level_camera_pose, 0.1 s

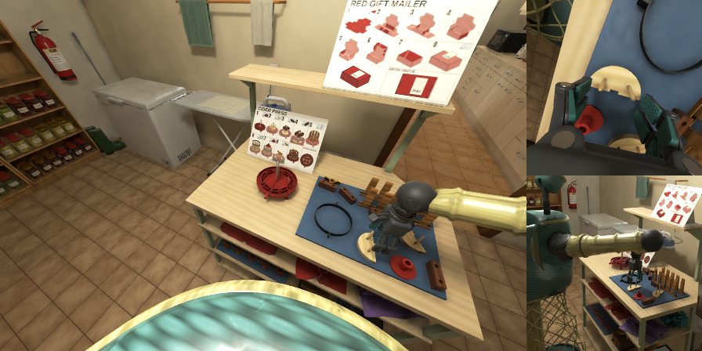R 418 621 317, 0 100 -1, 30 1 96, 80. Base. Camera 713, 0 69 72, 100 0 0
R605655329500600499530501596080 B500500500

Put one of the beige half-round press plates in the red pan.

R605659329500600499530501596080
